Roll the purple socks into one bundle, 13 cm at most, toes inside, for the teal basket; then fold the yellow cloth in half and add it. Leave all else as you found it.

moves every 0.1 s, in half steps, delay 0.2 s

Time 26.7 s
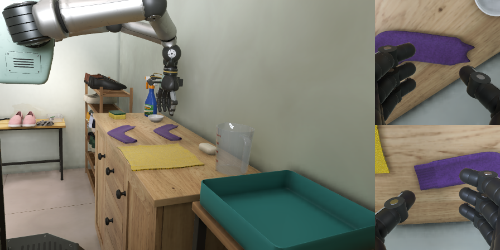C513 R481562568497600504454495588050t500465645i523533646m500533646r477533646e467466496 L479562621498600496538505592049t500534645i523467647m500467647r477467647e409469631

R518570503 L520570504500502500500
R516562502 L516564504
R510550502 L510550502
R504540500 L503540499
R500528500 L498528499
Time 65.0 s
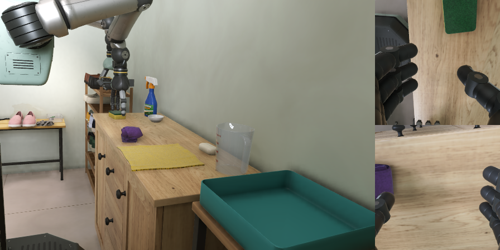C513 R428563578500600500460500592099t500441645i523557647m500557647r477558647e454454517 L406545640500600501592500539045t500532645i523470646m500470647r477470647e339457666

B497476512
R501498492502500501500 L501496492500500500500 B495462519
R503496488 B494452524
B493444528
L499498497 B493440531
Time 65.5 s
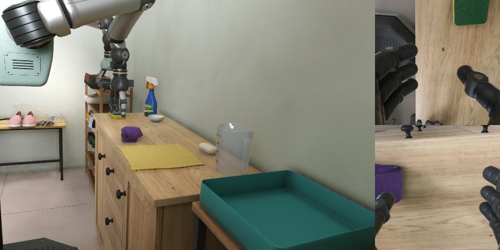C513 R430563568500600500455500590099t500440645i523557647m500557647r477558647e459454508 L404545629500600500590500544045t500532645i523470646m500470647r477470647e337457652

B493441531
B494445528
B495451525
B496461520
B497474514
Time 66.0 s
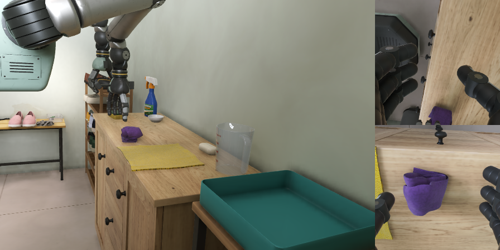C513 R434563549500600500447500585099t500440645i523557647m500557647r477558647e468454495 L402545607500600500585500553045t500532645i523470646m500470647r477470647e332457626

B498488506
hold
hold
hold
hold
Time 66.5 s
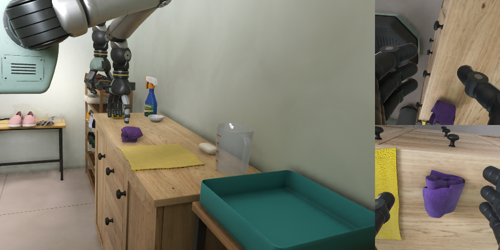C513 R436563543500600500444500583099t500440645i523557647m500557647r477558647e472454488 L402545600500600500583500555045t500532645i523470646m500470647r477470647e332457614

hold
R519512505500516500500t500506500i500499499m500498499r500499499
R536530518500532500500i500496499m500496499r500497499
R546544525502540501500i500496500m500496500r500496500
R549550523502542501500i500496500m500496500r500495500
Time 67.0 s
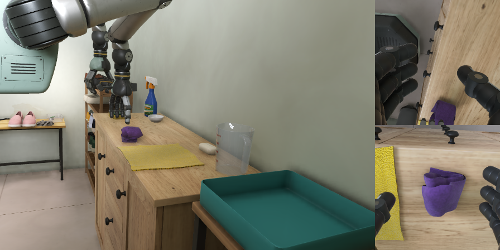C513 R439566545500600500454500589094t500444645i523556646m500555646r477557647e473458489 L402545600500600500583500555045t500532645i523470646m500470647r477470647e332457614

R537556515502530501500t500502501r500498501 L499498497
R517558505503514499500t500498500r500499500e500540515
R506554500t500501500r500498500
R500546500t500503500i500497500m500497500r500497500
R498530499500500500500t500501500i500498500m500498500r500499500
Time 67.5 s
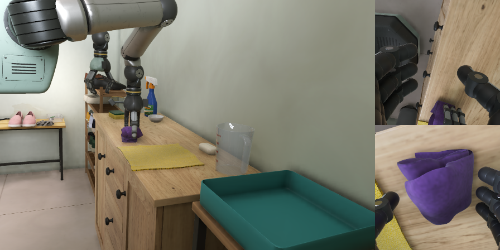C513 R447580549500600500475500597089t500445645i523552646m500552646r477553647e475468491 L402545601500600500583500555045t500532645i523470646m500470647r477470647e331457614

R499514497t500503500i500495500m500496500r500497500
R500506496t500504500m500496500r500496500
Ri500496500
Rt500505500r500496500
Rt500503501i500497501m500498501r500499500
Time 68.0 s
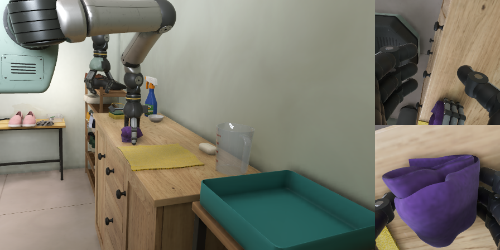C513 R447585550500600500475500597083t500447645i523551646m500548646r477549647e475472493 L401545600500600500583500555045t500532645i523470646m500470647r477470647e331457614

Rt500510500i500494501m500494500r500495500
Rt500517500i500490501m500491500r500492500
Rt500520499i500489500m500490500r500491500
Rt500518499i500488500m500491500r500492500
Rt500516498i500489499m500493499r500493499
Ri500490499m500493499r500493499
Rt500505500i500493500m500497500r500497500
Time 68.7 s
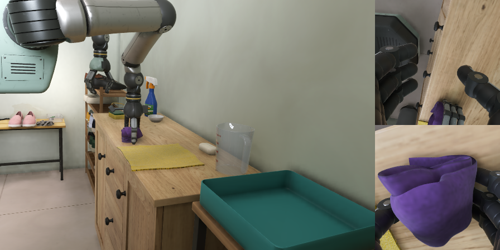C513 R447585549500600500475500597060t500460645i523543646m500538646r477540647e475472493 L401545600500600500583500555045t500532645i523470646m500470647r477470647e332457614

R500504496t500496501i500499501m500503501r500503501
Rt500491502i500503501m500507501r500506501
Rt500489501m500508501r500506500
Rt500488501i500504501m500508500r500505500
Rt500488501i500504501m500506500
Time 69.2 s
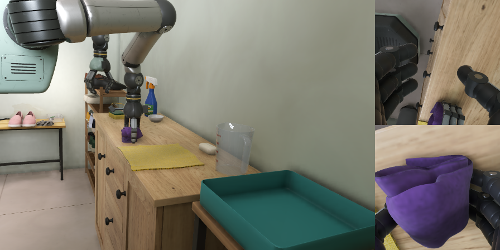C513 R447585550500600500475499597051t500466644i523538646m500535646r477537647e475472493 L401545601500600500583500555045t500532645i523470646m500470647r477470647e332457614

Rt500490501m500505500r500501500
Rt500498501i500500501m500499500r500498500
Rt500503500i500499500m500498500
Rt500510499i500496500m500495500r500496500
Rt500517497i500492499m500492499r500493499
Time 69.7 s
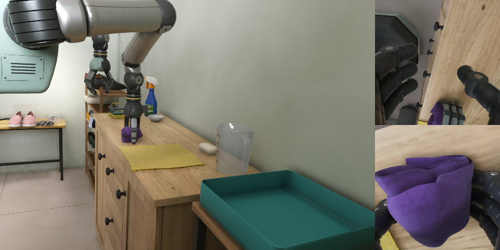C513 R447585550500600500475500597066t500457645i523539646m500542646r477540647e475472493 L401545601500600500583500555045t500532645i523470646m500470647r477470647e332457614

Rt500519497i500490499m500491499r500492499
Rt500517497i500488499m500491499r500492499
Rt500510499i500489500m500493500r500493500
Rt500505500m500495500
Rt500501501i500492500m500496500r500496500
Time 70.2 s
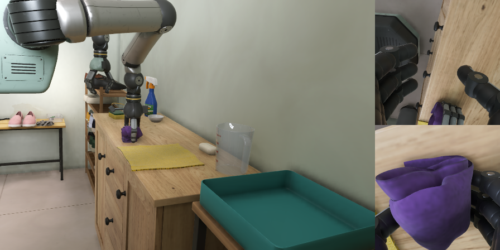C513 R447585550499600501476499597037t500476642i523532645m500531646r477530646e475472493 L401545601500600500583500555045t500532645i523470646m500470647r477470647e332457614

Rt500499501
Rt500500501i500494500m500497500r500497500
Ri500494500
Rt500502500i500494500m500497500r500497500
Rt500507498i500492499m500494499r500495499
Rt500511497i500491499m500493499r500493499
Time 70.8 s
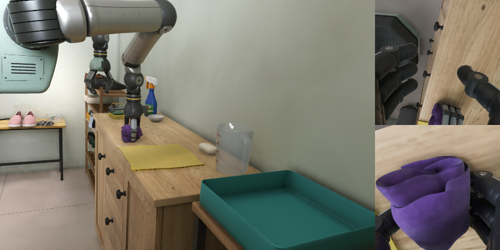C513 R447585550499600501476499597032t500478643i523527646m500527646r477526646e475472493 L401545601500600500583500555045t500532645i523470646m500470647r477470647e332457614

Rt500511497i500491499m500493499
Rt500509497i500492499m500494499r500494499
R500496494t500507498i500493499m500494499r500495499
R500486494t500504500i500495500m500495500
R499466497t500500502i500498501m500498501r500499501
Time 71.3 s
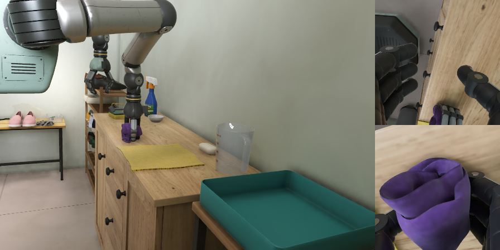C513 R447585550499600501475499597015t500488640i523517644m500520645r477518645e475472493 L401545601500600500583500555045t500532645i523470646m500470647r477470647e332457614

R499452497t500497502
R499458497t500497502i500500501r500501501
R499472497t500497502
Rt500497502r500501501
R499494497
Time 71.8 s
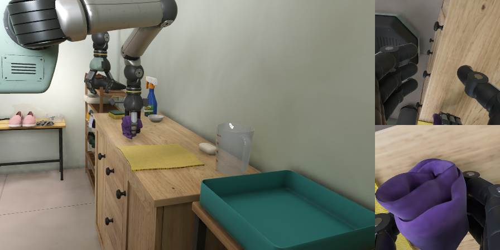C513 R447577549500600500475500597014t500486643i523515646m500518646r477516645e476467491 L401545600500600500583500555045t500532645i523470646m500470647r477470647e331457614

R499498497m500500501
hold
Rt500499500
Ri500500501
hold
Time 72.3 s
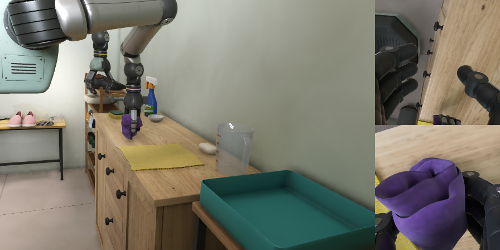C513 R447576549500600500475500597017t500484644i523515646m500519647r477518646e475467491 L401545601500600500583500555045t500532645i523470646m500470647r477470647e331457614

hold
R515484484e505484487
R534468468
R550456453502498501500
R559450442
R565446427503498503500e540462404
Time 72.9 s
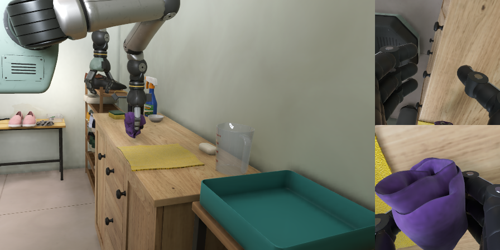C513 R454570544500600501475499597018t500483644i523516647m500519647r477518646e480461483 L401545601500600500583500555045t500532645i523470646m500470647r477470647e331457614

R568446415506496507500e539464384
R570448403507496509500e538472364
R566456397509496510500e531486353
R564460392513496510500e521500341
R561464387517496511500e507510327
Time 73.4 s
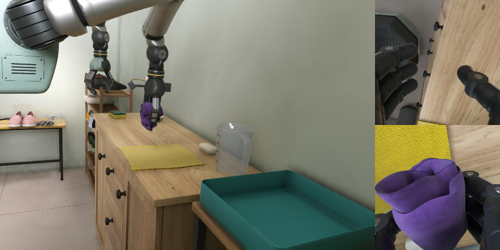C513 R473557521494600507472491596018t500483644i523516647m500519647r477518646e490453449 L402545601500600500583500555045t500532645i523470646m500470647r477470647e331457614

R558468383522496511500e490524318
R557470383524496509500e473542317
R553474381528496506500e453560323
R550478382528498505500
R547484381523498501500
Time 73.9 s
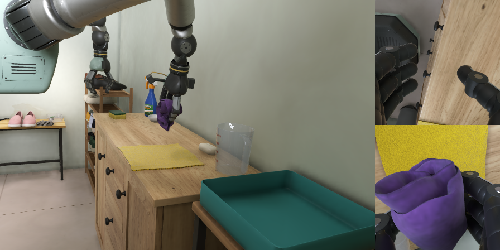C513 R489548491484594529470468590018t500483644i523516647m500519647r477518646e486462398 L402545600500600500583500555045t500532645i523470646m500470647r477470647e331458614

R547488379519498497500
R547490379512500492500
R544492382507500488500
R535496400501500486500
R527498425499500487500
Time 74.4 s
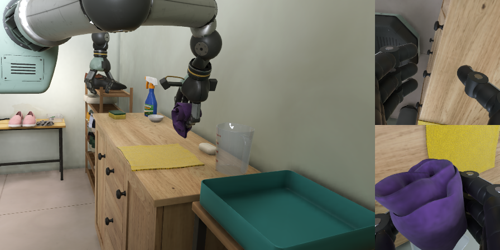C513 R501545462487589545468454583018t500483644i523516647m500518647r477518646e470481372 L402545600500600500583500555045t500532645i523470646m500470647r477470647e331458614

R524498432498500489500e473518481 Le504500500
R524498434497502490500e474502479
R522500431495502490500e473494481
R522498431495500490500e472490483
R522500433497500490500e474490483
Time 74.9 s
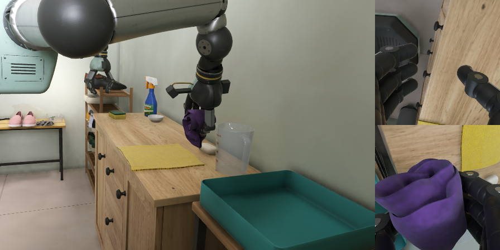C513 R510545439497589545463457582018t500483644i523516647m500518647r477518646e457491361 L402545600500600500583500555045t500532645i523470646m500470647r477470647e332457614

R528502417495502490500e471488482
R534502395492502488500e471482482
R534502385492502488500e469480486
R533502388492502488500e477476489 Le503498499
R529502404492502493500e487472495
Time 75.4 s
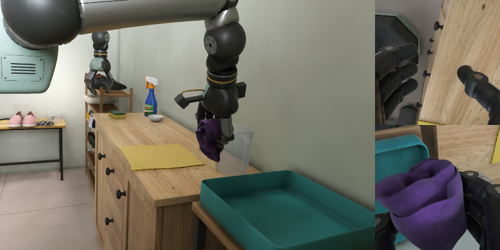C513 R518545418506591542460464584018t500483644i523516647m500518647r477518646e450488357 L402545600500600500583500555045t500532645i523470646m500470647r477470647e332458614

R521502429493502495500e493470497
R514500454495502496500e494478498
R506498474497502497500e494486498
R503498488
R498498495498500499500
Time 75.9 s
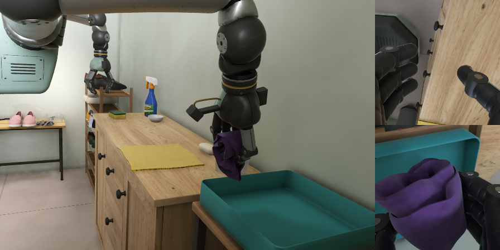C513 R525546397511592537459470586018t500483644i523516647m500518647r477518646e445482356 L402545600500600500583500555045t500532645i523470646m500470647r477470647e332457614

R497498501
hold
hold
hold
hold
R495496502
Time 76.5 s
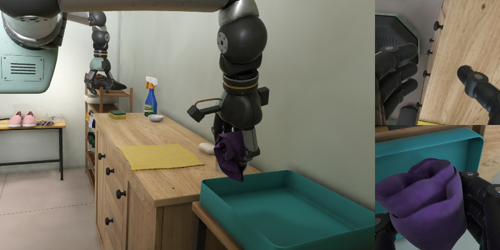C513 R526546397512592537459471586018t500483644i523516647m500518647r477518646e445481356 L402545600500600500583500555045t500532645i523470646m500470647r477470647e332457614

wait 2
R497498501
hold
R511502504499500497500
R533506509498502495500e525498512
R556512516497502492500e540490520
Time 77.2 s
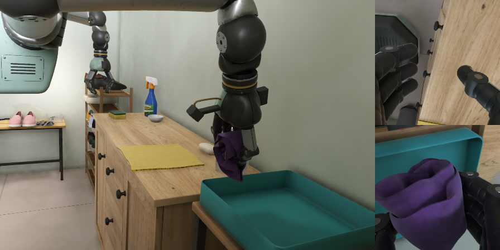C513 R526546397513592536459471587018t500483644i523516647m500518647r477518646e446481356 L402545600500600500583500555045t500532645i523470646m500470647r477470647e332457614

R576516521497502490500e554498527
R585520525496502488500e560516532
R587520523494502487500e563530536
R589520524494502487500
R587520523494502487500
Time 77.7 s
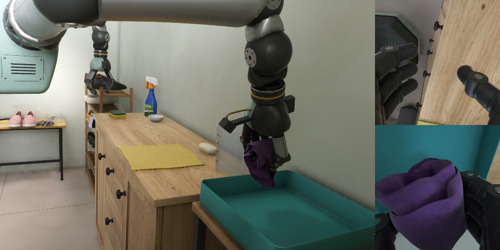C513 R545551402520592534458477588018t500483644i523516647m500518647r477518646e456481361 L402545600500600500583500555045t500532645i523470646m500470647r477470647e332457614

R580528525496502488500
R570538525497502490500
R553546525498502493500
R537554525
R521554523500500496500
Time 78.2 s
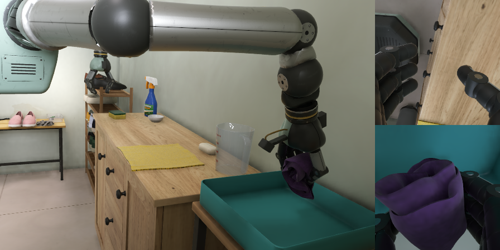C513 R567560409529591531457483589018t500483644i523516647m500518647r477518646e473490374 L402545600500600500583500555045t500532645i523470646m500470647r477470647e332457614

R508554524
R497550525501500498500
R492546525502500501500
R492540520
R492532516
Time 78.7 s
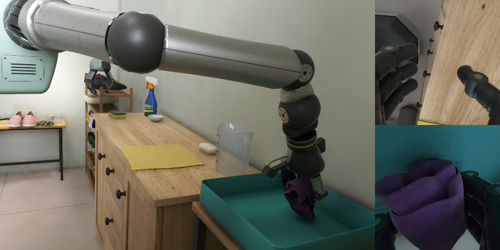C513 R571577417530590532457483589018t500483644i523516647m500518647r477518646e477497380 L402545600500600500583500555045t500532645i523470646m500470647r477470647e331457614

R493520512
R495510507
hold
R497502501
hold
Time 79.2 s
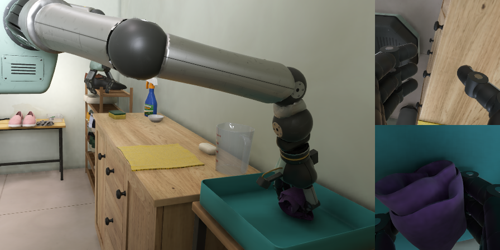C513 R570582419530590532457483589018t500483644i523515647m500518647r477518646e478499381 L402545600500600500583500555045t500532645i523470646m500470647r477470647e331457614

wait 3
Rt500498500i500503500m500501499r500501500
Rt500495500i500506500m500503499r500503500
Rt500494501i500507501m500504500r500505500
Rt500494501i500508501
Rt500494501i500506501
Rt500494501i500505500
Rt500491501i500504500m500503500r500503500
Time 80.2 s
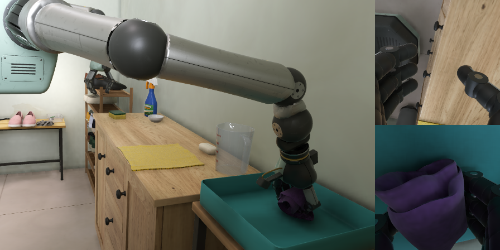C513 R570582420530590532457483589025t500479644i523521646m500522647r477522646e478499381 L402545600500600500583500555045t500532645i523470646m500470647r477470647e331457614

Rt500491501i500502500
Rt500491501
Rt500492501i500501500m500502500r500502500
Rt500491500i500503500m500503500r500503500
R497502497
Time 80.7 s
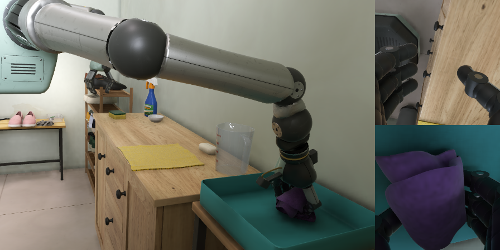C513 R570582420530590532457483589033t500473645i523525647m500525647r477525647e478499381 L402545600500600500583500555045t500532645i523470646m500470647r477470647e331457614

Rt500493501
Rt500492501i500503500m500503500r500503500
Rt500492501i500503500m500503500r500503500
Rt500492501i500503500m500504500r500504500
Rt500491500i500504500m500504500r500504500
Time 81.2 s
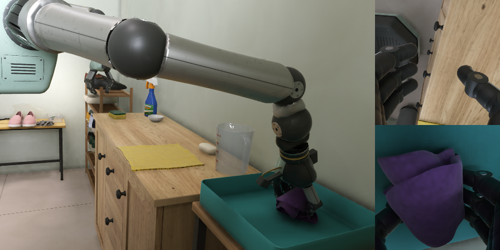C513 R570582420530590532457483589043t500467645i523529647m500528647r477528647e478499380 L402545600500600500583500555045t500532645i523470646m500470647r477470647e331457614

hold
hold
Rt500493501i500503500m500504500r500504500
Rt500493501i500503500
Rt500493501i500504500m500504500r500504500
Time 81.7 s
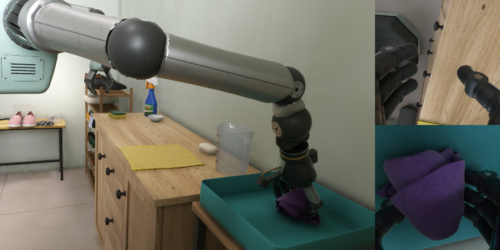C513 R570582420530590532457483589054t500461644i523533647m500533647r477533647e478499380 L402545600500600500583500555045t500532645i523470646m500470647r477470647e332457614

Rt500492500i500505500m500504500r500504500
hold
hold
Rt500493500i500503500m500503500r500503500
Rt500493500i500503500m500504500r500504500
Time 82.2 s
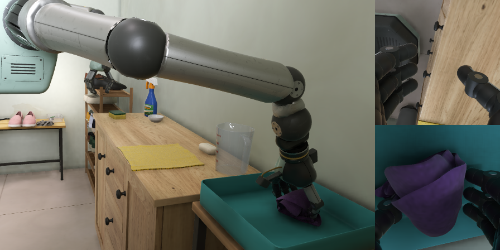C513 R570582420530590532457483589063t500457645i523538647m500538647r477538647e478499380 L402545600500600500583500555045t500532645i523470646m500470647r477470647e332457614

Rt500493500i500503500m500504500
R497502497t500492500i500504500m500505500r500505500
R497498497m500503500r500503500
R495484496t500490500i500506500m500506500r500506500
R494464498t500488500i500508500m500507500r500507500
R493440497502500501500
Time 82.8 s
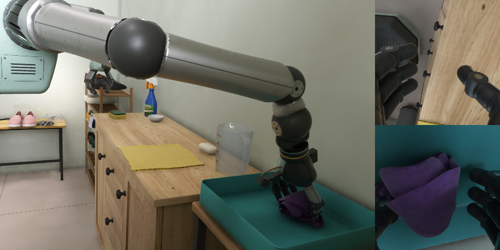C513 R570582419530590532457483589074t500451644i523543647m500543647r477543647e477499380 L402545600500600500583500555045t500532645i523470646m500470647r477470647e332457614

R485424494501500503500t500500501m500504500r500504500
R468424488502500505500t500505500
R450430480502498507500
R428440470502496511500t500504500
R410446461503496514500t500502500
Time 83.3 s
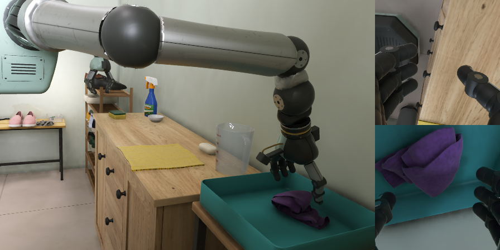C513 R566567418528590532457482589089t500443645i523550647m500550647r477550647e475493376 L402545600500600500583500555045t500532645i523470646m500470647r477470647e331457614

R403450458503498514500
R400450459503498514500
R408454462503496514500
R421462467503496514500
R444474478503498510500
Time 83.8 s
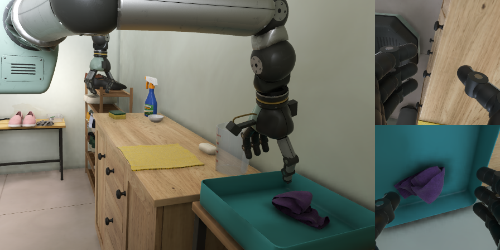C513 R541551406516592535458475587085t500447645i523550647m500550647r477550647e457480362 L402545600500600500583500555045t500532645i523470646m500470647r477470647e332457614

R468486488502498505500
R485494494
hold
hold
R512502513492500499500t500502500i500498500m500498500r500498500e520502510
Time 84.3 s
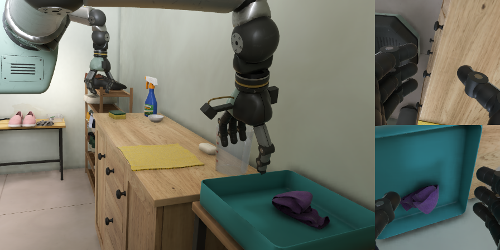C513 R531546402510593536458471586085t500447645i523550647m500550647r477550647e452477359 L402545600500600500583500555045t500532645i523470646m500470647r477470647e332457614

R525506523486498497500t500506500i500495500m500495500r500495500
R525508523489498496500t500509500i500491500m500492500r500491500
R518504515493498497500t500511500i500489500m500489500r500489500
R511502511493500497500t500509500i500488500m500488500r500488500
R509502510494500498500t500507500i500488500m500488500r500488500
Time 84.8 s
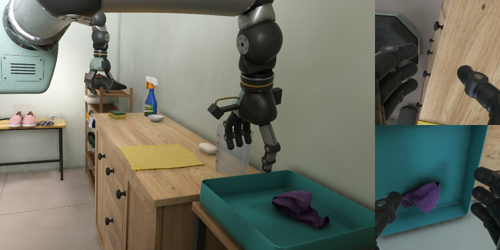C513 R536548406512595530457478587074t500453645i523545647m500545647r477544647e458480363 L402545600500600500583500555045t500532645i523470646m500470647r477470647e332457614

R509502510494498498500t500506500i500495500m500495500r500495500
R511502511493498497500i500495500m500495500r500495500
R513502511493500497500t500505500
R513500511494500498500t500505500r500498500e517502511 Le502502501
R509502510494500498500t500505500e513502510
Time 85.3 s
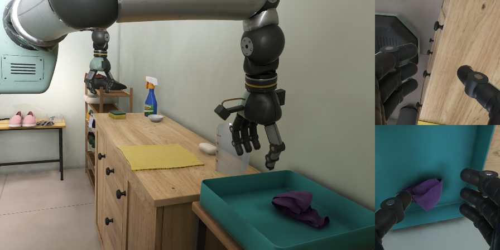C513 R539549408513596524455484588053t500462645i523533647m500533647r477533647e463483365 L402545600500600500583500555045t500532645i523470646m500470647r477470647e332457614

R507506503494500498500t500503500i500498500m500498500r500498500e510494508 Le502500501
R506504496494502498500t500507499i500495499m500495499r500495499e502478505
R506500496t500501500i500499500m500499500r500499500e502466505
R507500509496500499500i500501500m500501500r500501500e507466509
R507502520495496496500e510468513
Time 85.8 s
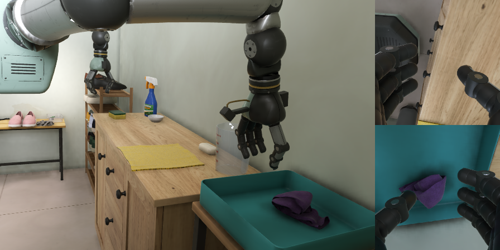C513 R542550409515597519456489589043t500468645i523529646m500529647r477529646e464479367 L402545600500600500583500555045t500532645i523470646m500470647r477470647e332458614

R507504516t500499500e510474513
R507502509496498499500e510478513
R507500505496500499500
R506502507496500499500
R505502508496500499500
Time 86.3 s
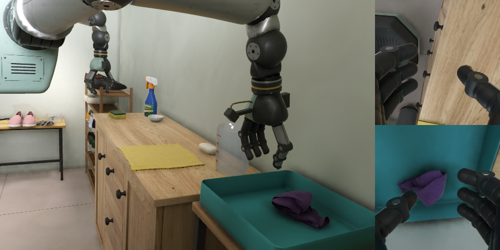C513 R545551412516597516454493588045t500467645i523530647m500531647r477530647e467473370 L402545600500600500583500555045t500532645i523470646m500470647r477470647e332457614

R506502507496500499500
R506500507497500497500
R506500507495498496500
R515506512491498496500e521462534
R534518524485498494500e540438567
